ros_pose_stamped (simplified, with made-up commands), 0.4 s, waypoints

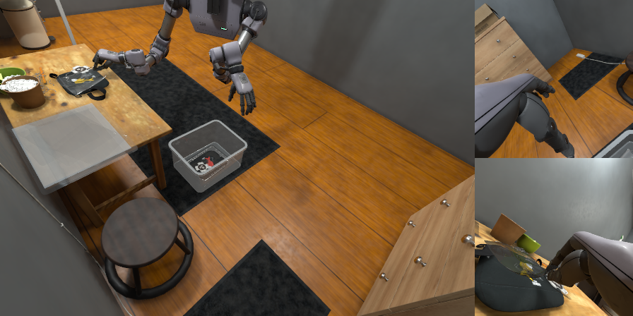R 434 -530 564, 33 -66 -68, 30 -61 73, 0, tips 12 39 125, 21 50 125, 5 45 63, -12 43 56, -28 40 51. L 559 253 633, 8 0 -100, -67 -74 -5, 96, tips 15 12 123, 26 -105 124, 5 -106 125, -16 -106 122, -40 -102 103. Base. Camera 1409 354 1249, -66 -4 -75, -21 97 13
right_pose: {position: {x: 0.4337, y: -0.5304, z: 0.5637}, orientation: {x: 0.893, y: 0.206, z: 0.092, w: 0.390}}
right_gripper: {position: 0.0000}
right_thumb: {thumb_x: 0.0122, thumb_y: 0.0392, thumb_z: 0.1249}
right_index: {index_x: 0.0206, index_y: 0.0500, index_z: 0.1255}
right_middle: {middle_x: 0.0050, middle_y: 0.0449, middle_z: 0.0627}
right_ring: {ring_x: -0.0118, ring_y: 0.0431, ring_z: 0.0556}
right_little: {little_x: -0.0277, little_y: 0.0401, little_z: 0.0510}
left_pose: {position: {x: 0.5593, y: 0.2529, z: 0.6332}, orientation: {x: -0.931, y: 0.362, z: -0.035, w: 0.015}}
left_gripper: {position: 0.0960}
left_thumb: {thumb_x: 0.0150, thumb_y: 0.0120, thumb_z: 0.1231}
left_index: {index_x: 0.0259, index_y: -0.1054, index_z: 0.1244}
left_middle: {middle_x: 0.0050, middle_y: -0.1062, middle_z: 0.1253}
left_ring: {ring_x: -0.0161, ring_y: -0.1064, ring_z: 0.1217}
left_little: {little_x: -0.0397, little_y: -0.1020, little_z: 0.1032}
base: {forward: 0.0000, left: 0.0000, turn_left: 0.000}

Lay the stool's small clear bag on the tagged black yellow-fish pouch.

right_pose: {position: {x: 0.4296, y: -0.5281, z: 0.5436}, orientation: {x: 0.893, y: 0.206, z: 0.092, w: 0.389}}
right_thumb: {thumb_x: 0.0161, thumb_y: 0.0580, thumb_z: 0.1184}
right_index: {index_x: 0.0190, index_y: 0.0339, index_z: 0.1177}
right_middle: {middle_x: 0.0050, middle_y: 0.0446, middle_z: 0.0633}
right_ring: {ring_x: -0.0116, ring_y: 0.0432, ring_z: 0.0556}
right_little: {little_x: -0.0275, little_y: 0.0402, little_z: 0.0510}
left_pose: {position: {x: 0.5594, y: 0.2529, z: 0.6332}, orientation: {x: -0.931, y: 0.362, z: -0.035, w: 0.015}}
